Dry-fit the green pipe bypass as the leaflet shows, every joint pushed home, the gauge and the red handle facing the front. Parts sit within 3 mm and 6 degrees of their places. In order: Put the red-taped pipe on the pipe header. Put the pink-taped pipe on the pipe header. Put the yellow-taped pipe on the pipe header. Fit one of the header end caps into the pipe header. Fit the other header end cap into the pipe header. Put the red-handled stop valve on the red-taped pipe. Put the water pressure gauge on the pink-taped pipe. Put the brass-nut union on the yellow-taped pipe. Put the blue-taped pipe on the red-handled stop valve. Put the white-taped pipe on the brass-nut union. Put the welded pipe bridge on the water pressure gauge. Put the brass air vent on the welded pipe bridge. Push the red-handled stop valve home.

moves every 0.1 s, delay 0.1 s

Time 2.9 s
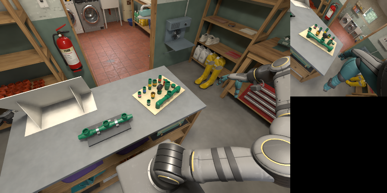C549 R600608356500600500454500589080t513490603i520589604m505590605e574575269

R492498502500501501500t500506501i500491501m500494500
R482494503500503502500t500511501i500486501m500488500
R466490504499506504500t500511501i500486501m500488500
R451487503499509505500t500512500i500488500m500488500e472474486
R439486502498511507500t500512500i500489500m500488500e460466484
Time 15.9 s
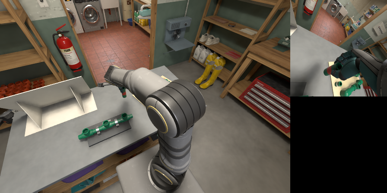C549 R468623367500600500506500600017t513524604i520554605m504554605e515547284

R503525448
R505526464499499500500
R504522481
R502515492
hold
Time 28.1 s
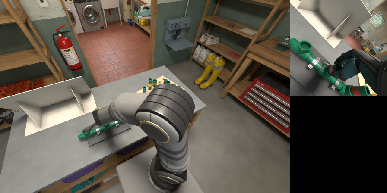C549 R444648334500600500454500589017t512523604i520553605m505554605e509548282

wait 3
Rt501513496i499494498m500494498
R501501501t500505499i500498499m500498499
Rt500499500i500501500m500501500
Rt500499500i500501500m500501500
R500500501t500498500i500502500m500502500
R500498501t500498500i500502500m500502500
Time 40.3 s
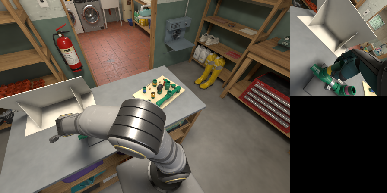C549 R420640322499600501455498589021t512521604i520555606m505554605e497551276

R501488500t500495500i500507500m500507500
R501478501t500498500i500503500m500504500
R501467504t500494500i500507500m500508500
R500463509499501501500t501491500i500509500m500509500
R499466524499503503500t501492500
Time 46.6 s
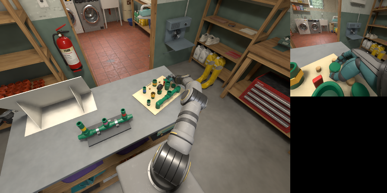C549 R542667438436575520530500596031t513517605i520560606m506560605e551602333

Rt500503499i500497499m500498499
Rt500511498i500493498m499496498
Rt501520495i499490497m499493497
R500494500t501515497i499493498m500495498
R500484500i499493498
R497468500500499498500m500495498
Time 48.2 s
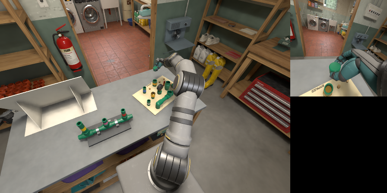C549 R517631432451586512514494599028t513518604i520559606m506558605e535572325

R438479467500494489500t502518495i499489497m499492497
R440481464500494489500t502519495
R442481461500494489500t502518496i499490498m500493498
R443482459501494488500t502519495i499489497m500492498
R444483457501494488500
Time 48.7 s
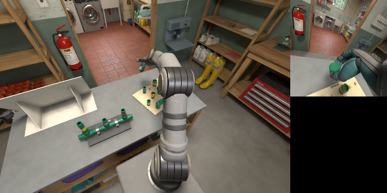C549 R492623418464593509504492600028t513518604i520558606m505558605e520559314

R446484455501495488500i498489497
R448485453501495488500
R449486451501496488500
R450486449501496487500
R452487447501496487500
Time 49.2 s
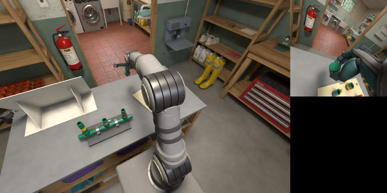C549 R470617400480598509495490599027t513518604i520558606m505558605e510552299

R453487446501496487500
R455488445502496487500
R456489444502496487500
R457491443502496487500
R458493442502497487500
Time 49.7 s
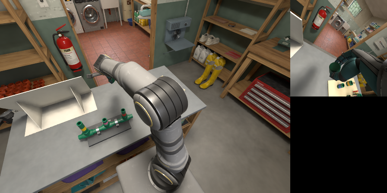C549 R451612377498599511488489599027t513518604i520558606m505558605e507549288

R459494441503497487500
R460496440503497487500
R462498439504496487500
R463502438504496486500
R463506438504496486500
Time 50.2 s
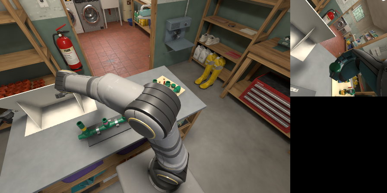C549 R435610352516598515481488597027t513518604i520558606m505558605e503550284

R464510439504497486500t501517496i499490498m500493498
R464516440504497486500t501516497i499491498m500494498
R465522442505497486500t501517495i499490497m500493497
R466530445505496486500t501516497i499491498m500494498
R468538450505496487500t501518495i499490497m500493497
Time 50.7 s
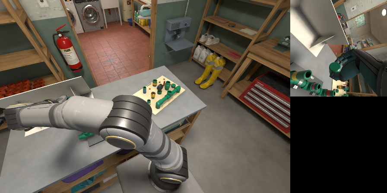C549 R420614327534591523473486595028t513518604i520558606m505558605e490555280

R470547457505496487500t501520495i499489497
R472555466506496487500
R475562476506496486500t502517496i498491498m500494498
R478566486507495486500t502515497i498492498m500495499
R481568495507495487500t502517496i498491498m500494498
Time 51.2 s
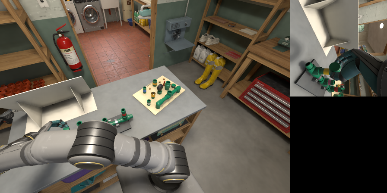C549 R409632309549581532466484593027t512518604i520558605m505558605e472571273

R484568503507495487500t502519495i499489497m500493497
R488561508506496489500m500492497
R493549511505496492500
R497532510
R500517507501498498500
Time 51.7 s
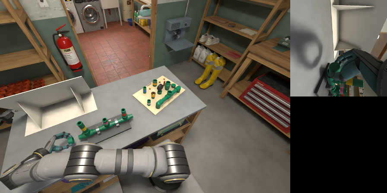C549 R403658310561567542458482589027t513518604i520558605m506558605e459596271

R500507504t502514497i498492498m500496499
hold
hold
hold
hold
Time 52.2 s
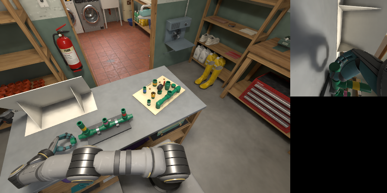C549 R403663311561566544456482588028t513518604i520559606m506558605e458600271

hold
R501499501
hold
R502499502
hold
R501499501
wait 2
R505498504499500502500
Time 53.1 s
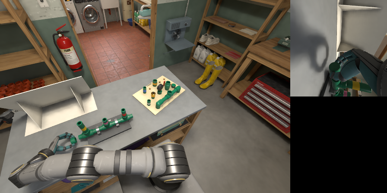C549 R403663312561566544456482588028t513518604i519559606m506558605e458600271

R510496508498500504500
R514496510
R515497509
R514499507
R513499507
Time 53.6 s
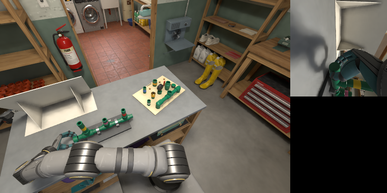C549 R406662314559568543456482588028t513518604i519559606m506558605e460593272

R513499507
R513500507t500515497m499494499
R509500505t500514497
hold
Rt501515497m500494498
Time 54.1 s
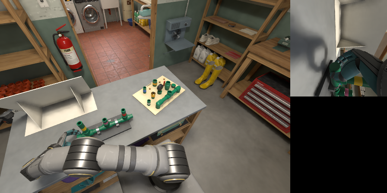C549 R411662316559569543456482588028t513518604i519559606m505558605e462588273

Rt501517496i499490498m500493498
Rt501519495i499489497m500492497
hold
Rt501510498i499494499m500496499
R501500501t500499500i500501500m500500501
R500500500m500501500
Rt500498500i500502500m500502500
Rt500498500i500502500m500502500
R500500500t500498500i500503500m500503500
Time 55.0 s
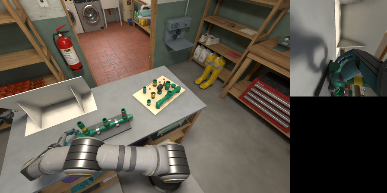C549 R411662316559568543456482588032t513516604i520560606m506560605e462588273

Rt500493500i500508500m500509500
Rt500495500m500508500
hold
hold
R494492496
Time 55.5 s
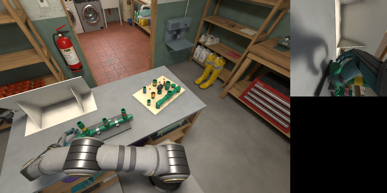C549 R411662316559568543456482588045t513510604i520568606m506568605e462588273

R487482491500500501500
R483466485498503504500
R485451483497506506500
R496439487496508509500
R510434494496509510500
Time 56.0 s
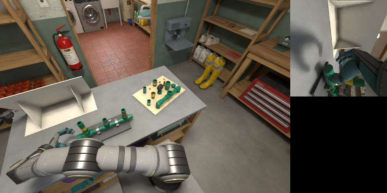C549 R406653312558571540459482590046t513510604i520569606m506569605e462587272

R526434504495509511500
R537438513495509511500
R546445522496509511500
R550452529496509511500
R554459536496509511500
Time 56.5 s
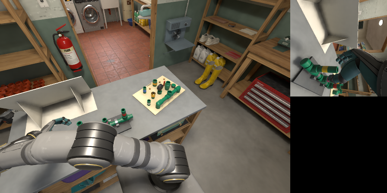C549 R415628313550582529473483595046t513510604i520569606m506569605e475566274

R555466541496509511500
R556473545497509511500
R556480548497508511500
R555486550497508511500
R555491552497508512500
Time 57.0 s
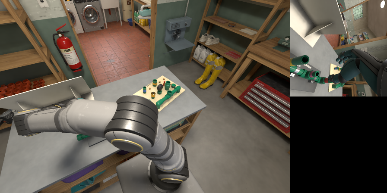C549 R435615330539590519487484598046t513510604i520569606m506569605e497552279

R555495553498508512500
R555499554498508512500
R554503554499508512500
R554506553499508512500
R554509552500507512500
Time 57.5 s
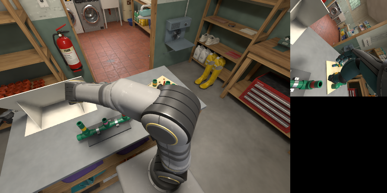C549 R457613351524596512501487599046t513510604i520569606m506569605e513547281

R555511551500507512500
R555513550500507512500
R556514549500508512500
R557515547501508512500
R558516546501508512500
